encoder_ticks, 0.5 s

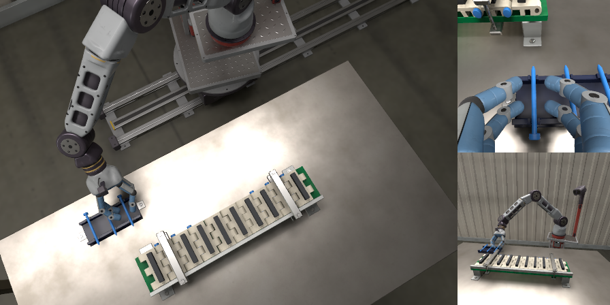R joints 54 47 86 63 47 -23, 840 -474 41, 68 16 -71, 24 -97 0, 28, tips 18 -22 147, 18 22 147, -18 22 147, -18 -22 147. Torso joints 386. Base. Camera 1058 -213 1091, -28 7 -96, 26 96 0
2660,2581,3028,2762,2582,1790,28,18,-22,147,18,22,147,-18,22,147,-18,-22,147,386,0,0,2048

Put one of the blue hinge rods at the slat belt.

2660,2580,3028,2762,2582,1790,7,18,-10,147,18,14,148,-18,6,141,-18,-5,142,386,0,0,2048
